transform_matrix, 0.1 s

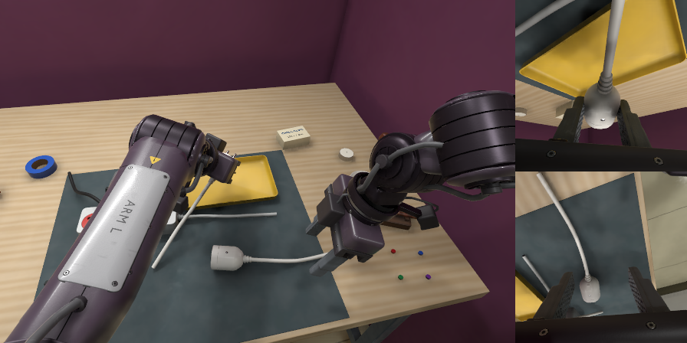R 504 -4 130, 13 31 -94, -92 40 0, 62. L 769 71 97, 51 -45 -74, 75 65 12, 36. Camera 306 199 570, 63 -29 -72, -37 -93 5
right matrix: -0.372 -0.919 0.133 0.504 -0.863 0.395 0.314 -0.004 -0.341 0.002 -0.940 0.130; gripper: 0.062
left matrix: -0.431 0.748 0.505 0.769 0.611 0.653 -0.446 0.071 -0.664 0.117 -0.739 0.097; gripper: 0.036

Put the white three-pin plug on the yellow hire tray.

right matrix: -0.371 -0.919 0.132 0.503 -0.864 0.394 0.314 -0.004 -0.341 0.002 -0.940 0.130
left matrix: -0.483 0.688 0.541 0.787 0.572 0.716 -0.401 0.052 -0.663 0.116 -0.739 0.077; gripper: 0.026
